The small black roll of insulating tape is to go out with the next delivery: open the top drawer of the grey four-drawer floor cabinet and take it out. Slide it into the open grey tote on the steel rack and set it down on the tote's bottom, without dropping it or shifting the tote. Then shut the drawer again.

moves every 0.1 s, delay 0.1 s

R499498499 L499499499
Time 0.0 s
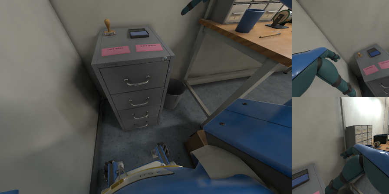C550 R538508364455558567569475568096t515488623i521606624m504606625e616521296 L454438306508597523546517413096t515512623i521394624m504394625e425462238 E482550

E510494
E533482
E558468
E569462
L499499498 E558468
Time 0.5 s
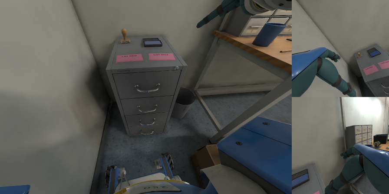C544 R562509352468559575581475554096t515488623i521606624m504606625e625523271 L468440312512597521529517406096t515512623i521394624m504394625e427463251 E493544

hold
hold
hold
hold
hold
hold
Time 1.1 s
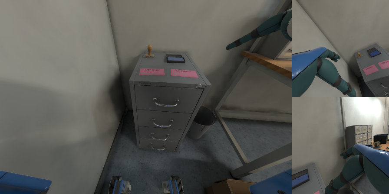C540 R576510342478559578587475543096t515488623i521606624m504606625e629524255 L478441314514597520517517403096t515512623i521394624m504394625e429464258 E500540

hold
B497500500
B490498499
B478496498
B467495497
B456493496
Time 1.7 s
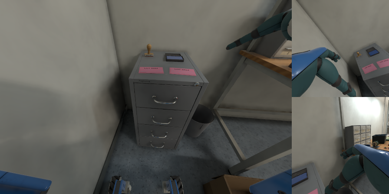C540 R576511342478559578587475543096t515488623i521606624m504606625e629524254 L478441314514597519517517403096t515512623i521394624m504394625e430464258 E500540

B448492495
B442491495
B438490495
B436489494
B436490494
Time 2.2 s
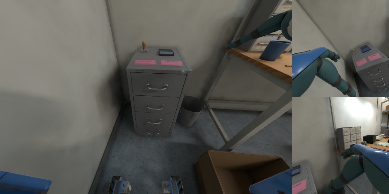C540 R576510342478558578587475543096t515488623i521606624m504606625e628524258 L478441314514597520517517403096t515512623i521394624m504394625e429464262 E500540

B439491494
R499499500 B443491495
B450492496
B458493496
B466495497
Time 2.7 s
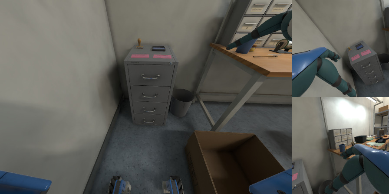C540 R576510342478558578587475543096t515488623i521606624m504606625e628524256 L478441314514597520517517403096t515512623i521394624m504394625e429465260 E500540

B478497498
B489498499
hold
hold
hold
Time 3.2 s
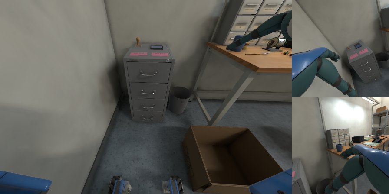C540 R576511342478559578587475543096t515488623i521606624m504606625e629524254 L478441314514597520517517403096t515512623i521394624m504394625e429464258 E500540

hold
hold
hold
hold
R499497499 L499497499
R499493499e500495500 L499494499e500495500
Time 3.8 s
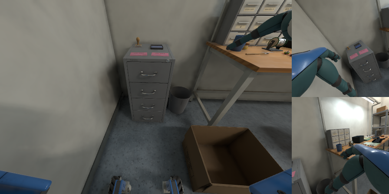C540 R576510342478559578587475543096t515488623i521606624m504606625e629524254 L478441314514597520517517403096t515512623i521394624m504394625e430464258 E500540

R499489499e500490499 L499490499e499490500
R499485499e500486499 L498486498e498486500
R499482499e500483500 L498482498e499483501
R499478499e500480501 L499478499e501480501
R499474499e500480504 L499475499e505478500
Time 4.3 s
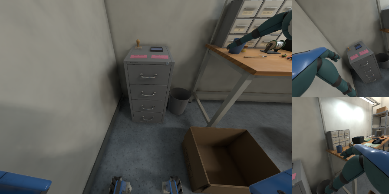C540 R576510342478559578587475543096t515488623i521606624m504606625e629523254 L478441314514597520517517403096t515512623i521394624m504394625e430463258 E500540

R499471499e499481507 L499472499e508478500
R499475499e500481504 L499475499e504479500
R499479499e500479499 L499479499e499479500
R499479499e500478498 L498479499e498479500
R499477499e500479500 L498478498e500479501
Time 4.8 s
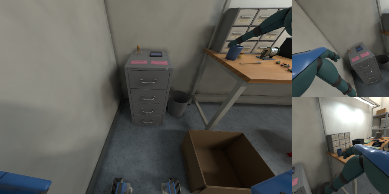C540 R576509342478559578587475543096t515488623i521606624m504606625e629523255 L478439314514597520517517403096t515512623i521394624m504394625e431463258 E500540

R499477499e500480501 L499478499e501479501
R499477499e500479501 L500477499e502479500
R499478499e500479500 L499478499e500479500
R499477499e500479500 L498478498e500479500
R499477499e500479500 L498478499e500479501
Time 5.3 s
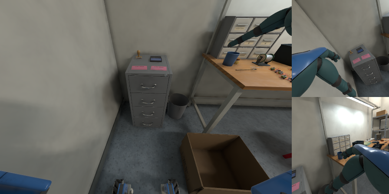C540 R576509342478559578587475543096t515488623i521606624m504606625e629524256 L478439314514597520517517403096t515512623i521394624m504394625e432464258 E500540

R499479499e500479499 L499479499e499480501
R499478499e500479500 L499478499e500479500
R499478499e500479500 L499479499e499479500
R499476499e500479501 L499478498e500479500
R499478499e500479500 L498479498e499480501
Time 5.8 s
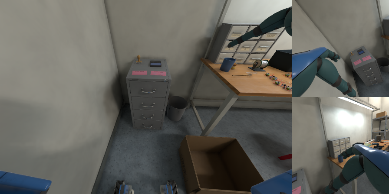C540 R576509342478559578587475543096t515488623i521606624m504606625e629523256 L478439314514597520517517403096t515512623i521394624m504394625e431463258 E500540

R499478499e500479500 L498478499e501479500
R499478499e500480501 L499478499e501479500
R499477499e500479501 L499477498e501479500
R499478499e500479500 L499478498e500479501
R498477499e500479500 L498478499e500479501
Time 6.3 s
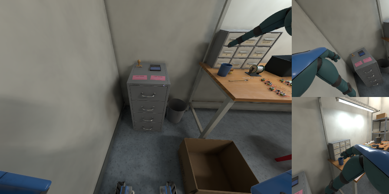C540 R576509342478559578587475543096t515488623i521606624m504606625e629524256 L478439314514597520517517403096t515512623i521394624m504394625e432464258 E500540

R498477499e500479500 L498478499e500479500
R499478499e500479499 L499479499e499480500
R499478499e500479499 L499479499e500479500
R499478498e500480500 L499479499e500480500
R499479498e500480499 L498480498e499480501
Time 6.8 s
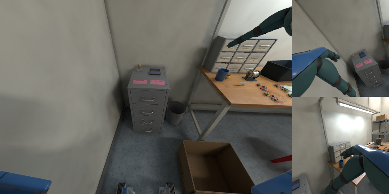C540 R576509342478559578587475543096t515488623i521606624m504606625e629524256 L478439314514597520517517403096t515512623i521394624m504394625e431464258 E500540

R499482499e500479496 L498482498e495481501
R499486499e501480494 L498486499e493483501
R498491499e500488496 L499491499e495489500
R498495499
hold
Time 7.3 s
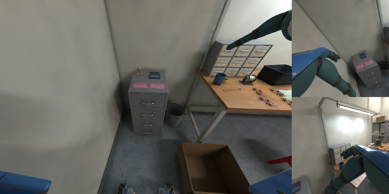C540 R576511342478559578587475543096t515488623i521606624m504606625e629524254 L478441314514597520517517403096t515512623i521394624m504394625e429465258 E500540

L499498499
hold
hold
hold
R497500500500499501500
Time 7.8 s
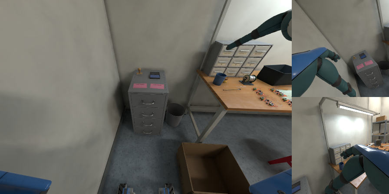C540 R576510342478559578587475543096t515488623i521606624m504606625e629524254 L478441314514597520517517403096t515512623i521394624m504394625e429464258 E500540

R492506504499497504500
R485514509497494509500
R477522513495491515500e501511512
R468529515492488522500e501514514
R460535515490486528500e500520518
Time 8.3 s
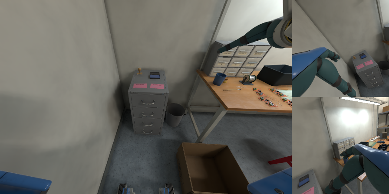C540 R565520348455557569583498556096t515488623i521606624m504606625e629529259 L478441314514597520517517403096t515512623i521394624m504394625e429464258 E500540

R453539514487486534500e500527522
R447540511484486541500e498533524
R444538507480488547500e498536521
R443534502476490553500e496543519
R446528499471493558500e494552517
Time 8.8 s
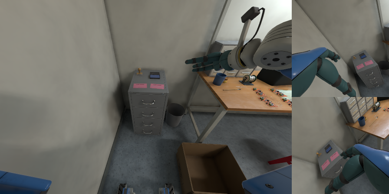C540 R539539352413525543548563561096t515488623i521606624m504606625e628547271 L478441314514597520517517403096t515512623i521394624m504394625e429465258 E500540

R452521500466496562500e491556514
R463515503461499564500e487558509
R474512508457502565500e485560503
R487514515453504566500e481562497
R499520521450506566500e477562492
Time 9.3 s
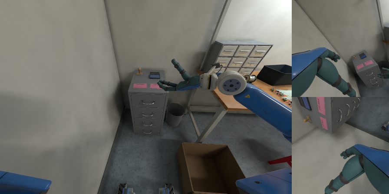C540 R520546355429452552444583501096t515488623i521606624m504606625e621578274 L478441314514597520517517403096t515512623i521394624m504394625e429464258 E500540

R509531525449508565500
R515542526450510562500
R519556525450511561500
R519566520452512558500
R517574513455513553500e467541473
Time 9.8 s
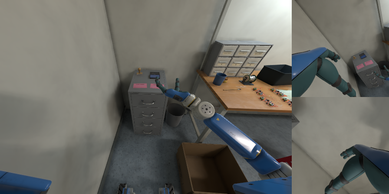C540 R530574371497491600410457494096t515488623i521606624m504606625e605607264 L478441314514597520517517403096t515512623i521394624m504394625e430464258 E500540

R512578504458514548500e469533473
R507576496463514543500e470528473
R502571489467514538500e472523475
R498562485471512531500e476518479
R495554483475511526500e479514482
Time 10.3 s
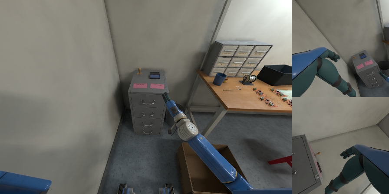C540 R534617369501558582469423555096t515488623i521606624m504606625e590622250 L478441314514597520517517403096t515512623i521394624m504394625e430464258 E500540

R495542485480509520500e483510486
R495528488487507514500e488506490
R497516491492504508500e493503494
R498506496e497501498
R499500499499500500500
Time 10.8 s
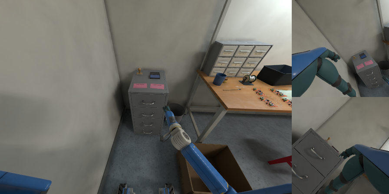C540 R532632363493574567493433574096t515488623i521606624m504606625e584625244 L478441314514597520517517403096t515512623i521394624m504394625e430464258 E500540

hold
hold
hold
hold
R500497499
R500496499
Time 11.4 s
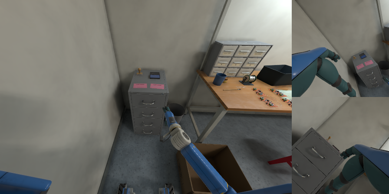C540 R532632362493575566493433574096t515488623i521606624m504606625e584625245 L478441314514597520517517403096t515512623i521394624m504394625e430464258 E500540

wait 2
R500499499
hold
R497499503t500509501i500491501m500490500
R489498513t500512501i500488501m500488500
R480498523t500514501i500487500m500488500
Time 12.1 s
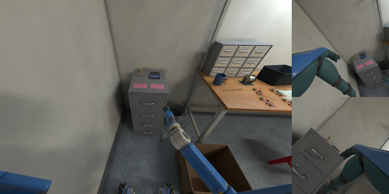C540 R530632365493575566493433574086t515496624i521597626m504598625e583625248 L478441314514597520517517403096t515512623i521394624m504394625e430464258 E500540

R473498531t500512500i500489500m500488500
R469498536t500512500i500488500m500488500
R467498538t500505500i500495500m500490500e469497540
R467498538t500505500i500495500m500495500e469494540
R468498536t500507500i500496500e478488542
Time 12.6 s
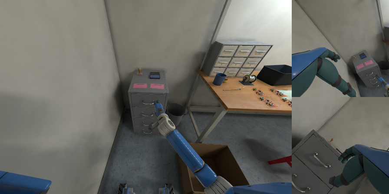C540 R514632384494575566493433574058t515509624i521583625m504582625e567625267 L478441314514597520517517403096t515512623i521394624m504394625e430464258 E500540

R471497533t500501500i500498500m500499500e488482543
R479497526501501500500t500508499i500494499m500496499e494482537
R487498516t500499500i500501500m500499500e497487524 L500499498
R494498507
hold
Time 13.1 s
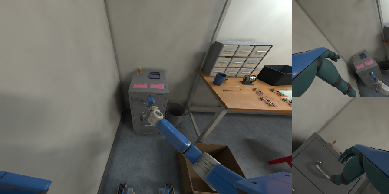C540 R504631396494574567493433574052t515513624i521581625m504581625e563617283 L478441314514597520517517403096t515512623i521394624m504394625e430464258 E500540

Ri500501500
hold
R500503503t500505500i500495500m500495500
R499512511499500500500e497493511
R498521518498500500500t500505500i500495500m500495500e495488519
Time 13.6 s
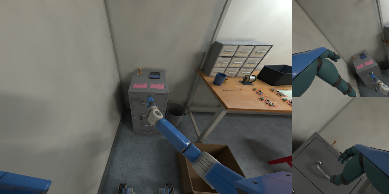C540 R503634399494575566493433574046t515516625i521578625m504577625e562616285 L478441313514597520517517403096t515512623i521394624m504394625e430464258 E500540

R498526523497500500500t500504500i500495500m500495500e488488519
R497527524t500504500i500495500m500495500e479489517
R497525521t500504500i500495500m500495500e477489515
R498522518t500504500i500495500m500495500
R498518516t500505500i500495500m500495500
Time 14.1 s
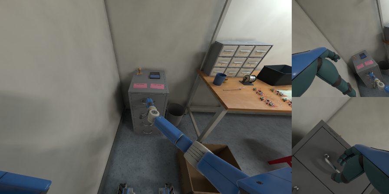C540 R502649410494576564493435576033t515522625i521570625m504570625e553610293 L478441313514597520517517403096t515512623i521394624m504394625e430464258 E500540

R499513512t500505500i500495500m500495500
R500506505t500505500i500495500m500495500
Rt500505500i500495500m500495500
Rt500505500i500495500m500495500
Rt500505500i500495500m500495500
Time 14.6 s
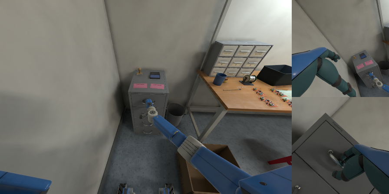C540 R502652414494576564493435576018t516529625i521563626m504562625e548607296 L478441313514597520517517403096t515512623i521394624m504394625e430464258 E500540

Rt500505500i500495500m500495500
R500498497499500500500t499505500i500494500m500495500
R500498489t499505500i500494500m500495500
R499498479t500506500i500494500m500495500
R498499468499500500500t500506500i500496499m500495500
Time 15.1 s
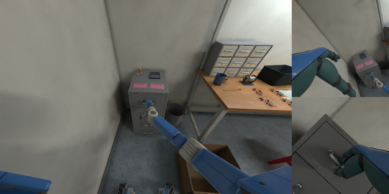C540 R502652410494577564493436577009t515536625i522565628m504557627e551610292 L478441314514597519517517403096t515512623i521394624m504394625e430464257 E500540

R497499457t500506500m500497499
R496498447499500500500t500503499i499483496m500494497e522525464
R497498446499500500500t501513494i499479494m500493496e522521464
R497499448t503525487i498472489m501489494e522516468
R497500448498500500500t505535478i497468484m501487493e519514468
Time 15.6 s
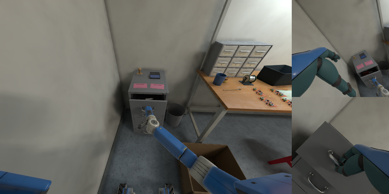C540 R500652383495579562494438578000t516545623i521555626m505549623e562621276 L478441313514597520517517403096t515512623i521394624m504394625e430464258 E500540

R497500448i497470484e515513466
R497499448498499500500
R497499448t505532480
R497499448498500499500
R497499448e509507466
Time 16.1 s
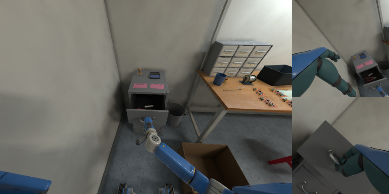C540 R499652359494581559494441580000t516546622i521554626m504546622e568628256 L478441314514597520517517403096t515512623i521394624m504394625e430464258 E500540

R497499450498500499500
R497499449
R497499451
R497499453498499499500e507500468
R498499459e507498474
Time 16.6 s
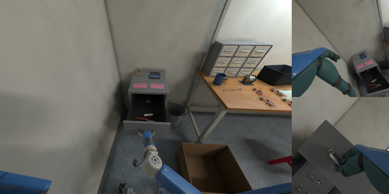C540 R497652333495582557494443582000t516545622i521554626m504546622e572629238 L478441314514597520517517403096t515512623i521394624m504394625e430464258 E500540

R499499469e504498480
R499499479e502499486
R499499490t503532480
R500499497499500500500
hold
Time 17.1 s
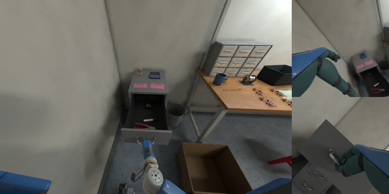C540 R497652323495583556493444582000t516545622i521554626m504546622e573629232 L478441314514597520517517403096t515512623i521394624m504394625e430464258 E500540

hold
R500498499t502520490i498482492m501495497
R500498498t500504499i500497499m500499500
Rt499499500i498502500m500502500
R499497497t498497500i496503500m499504500
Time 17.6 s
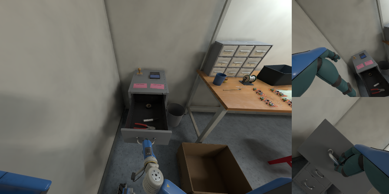C540 R497652323494583555494444583000t517543623i523556626m505547623e573629231 L478441314514597520517517403096t515512623i521394624m504394625e430464258 E500540

Rt499492500i499506499m499511501
R500496498t498475500i500518498m499522501
R500495498t499474501i499523499m500527501
R500494497t499482501i499515500m500520501
R499487493t500493501m500509501
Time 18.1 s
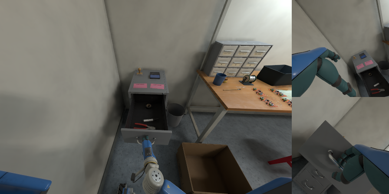C540 R497651322495583555493444583043t515518624i521578625m504575624e573629231 L478441314514597520517517403096t515512623i521394624m504394625e430464258 E500540

R499478490501501500500m500503501
R499467491503503503500i500499500
R500459495505507506500e495501502
R500457500506510509500e496502516
R501459505507512511500e490503516
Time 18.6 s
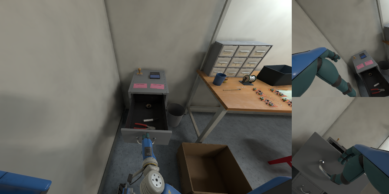C540 R497633320493579561505439579046t515516624i521577625m504578625e571629232 L478441314514597520517517403096t515512623i521394624m504394625e430465258 E500540

R502468512505512513500e483504509
R503478518503512515500e483504512
R505486523501512515500e483503515
R506491526499511515500e482502514
R507493527498511516500e487501521
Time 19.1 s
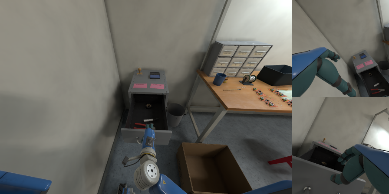C540 R498622330487574566538442572046t515516624i521577625m504578625e562631238 L478441314514597520517517403096t515512623i521394624m504394625e430464258 E500540

R507493527499511516500e494499532
R506492527499511516500e497497537
R506492527498511516500e498495537
R507493527498512516500e498493536
R506494526498511515500e499491535
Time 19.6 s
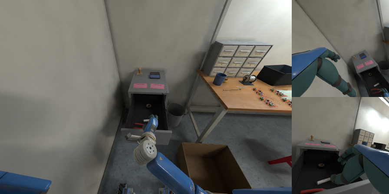C540 R502619345479571567568461562046t515516624i521577625m504578625e560629256 L478441314514597520517517403096t515512623i521394624m504394625e430464258 E500540

R506493527499511515500e496492531
R507492527499511515500e494492526
R506492526498511516500e492492524
R506493524498510515500e489493519
R504494520499508512500e487496511
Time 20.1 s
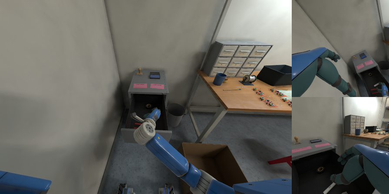C540 R504616360473566570587485548046t515516624i521577625m504578625e556625270 L478441314514597520517517403096t515512623i521394624m504394625e430464258 E500540

R503495515499506509500e489497507
R502497507500504505500
hold
hold
hold
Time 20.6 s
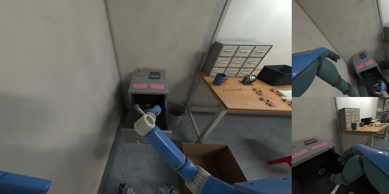C540 R505615364472564571590493542046t515516624i521577625m504578625e553624272 L478441314514597520517517403096t515512623i521394624m504394625e430464258 E500540

hold
hold
R501499499
hold
hold
R500499499
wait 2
R500494499e500496501 L501494499e501496501
R500487499e500488501 L501487499e501489501
R500479499e499481501 L501480498e501482501
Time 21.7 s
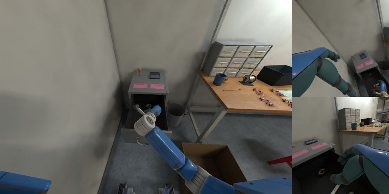C540 R505615364472564571590493542046t515516624i521577625m504578625e553624272 L478441314514597520517517403096t515512623i521394624m504394625e430464258 E500540

R501474499e499478501 L500474498e504478500
R501473499e498478502 L500473498e506478500
R500475500e499479501 L501476498e503479501
R500477500e499479501 L501478499e501480501
R500479499e500479500 L500479499e499480501
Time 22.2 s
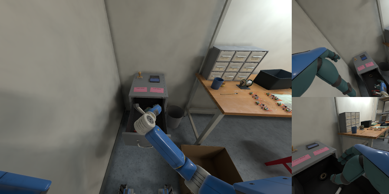C540 R505613364472564571590493542046t515516624i521577625m504578625e553624272 L478439314514597520517517403096t515512623i521394624m504394625e432464258 E500540

R500479499e500479500 L500478499e499479500
R500478499e500479500 L500478498e499479500
R500480499e500479499 L501480498e497480500
R501486499e502481498 L501486498e492482501
R501494499
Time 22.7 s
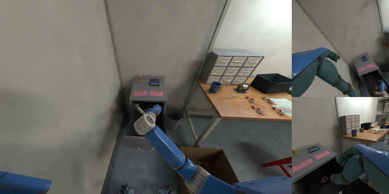C540 R505615364472564571590493542046t515516624i521577625m504578625e553624272 L478441314514597520517517403096t515512623i521394624m504394625e430464258 E500540

R500498499
hold
L501498499
hold
B501500500
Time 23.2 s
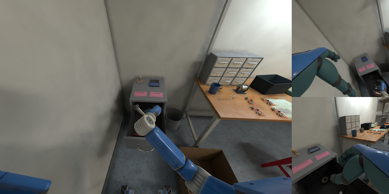C540 R505615364472564571590493542046t515516624i521577625m504578625e553624271 L478441314514597520517517403096t515512623i521394624m504394625e430464258 E500540

B509499500
B523499500
B537498501
B548497501
B556497501
